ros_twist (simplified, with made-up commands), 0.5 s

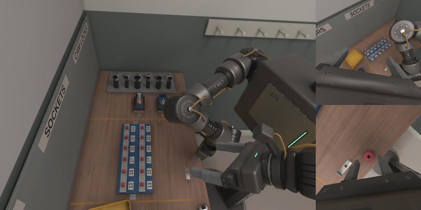R 284 -128 51, 15 -22 -96, -84 -55 0, 52. L 472 62 515, 47 -63 -63, -88 -40 -26, 110. Base. Camera 689 191 935, -29 -58 -76, -93 36 7

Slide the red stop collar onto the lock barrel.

right_twist: {linear: {x: 0.002, y: -0.002, z: -0.027}, angular: {x: 0.00, y: 0.00, z: 0.01}}
right_gripper: {position: 0.052}
left_twist: {linear: {x: 0.000, y: 0.000, z: 0.000}, angular: {x: 0.00, y: 0.00, z: 0.00}}
left_gripper: {position: 0.110}
cmd_vel: {linear: {x: 0.000, y: 0.000}, angular: {z: 0.000}}
